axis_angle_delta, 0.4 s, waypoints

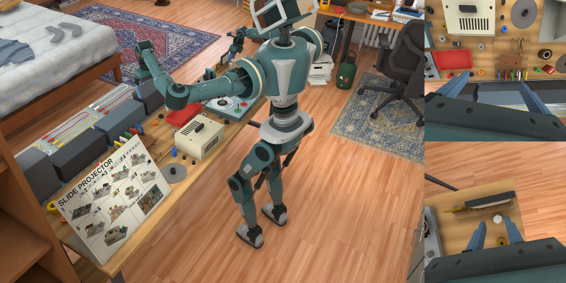R 647 -330 61, 32 9 -94, 26 -96 0, 40. L 391 467 301, 0 0 -100, 1 100 0, 110. Base. Camera -797 1195 1201, 55 -51 -67, -69 -73 -1

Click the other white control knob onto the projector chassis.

right position: 0.3 -0.4 -0.9; rotation: -0.25 -0.96 0.08 0.4
left position: 0.0 0.0 0.0; rotation: -0.14 -0.22 0.96 0.6
base: 0.0 0.0 0.0
